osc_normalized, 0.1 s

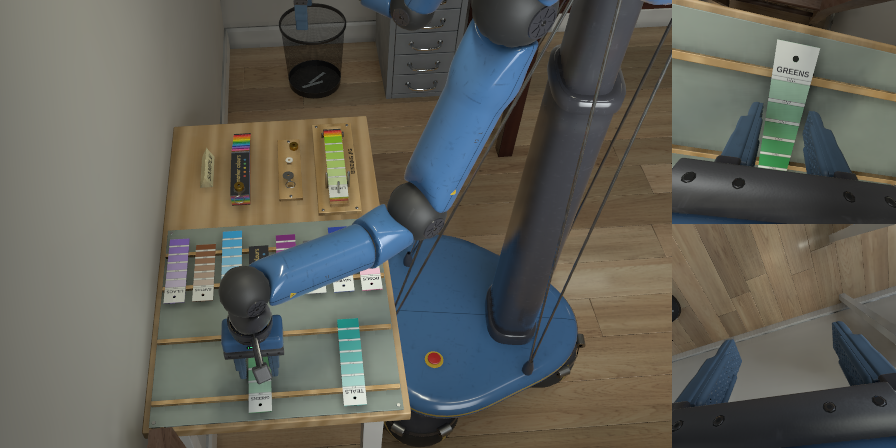R 448 -455 94, 0 0 -100, 0 100 0, 94. L 440 489 28, 0 1 -100, 99 15 0, 43. Base. Camera 260 1079 1121, 5 -64 -77, -100 -6 -1

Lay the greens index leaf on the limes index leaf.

[0.000, 0.000, 0.000, 0.000, 0.000, 0.000, -1.00, 0.001, 0.000, -0.032, 0.000, 0.000, 0.000, 0.09, 0.000, 0.000, 0.000]
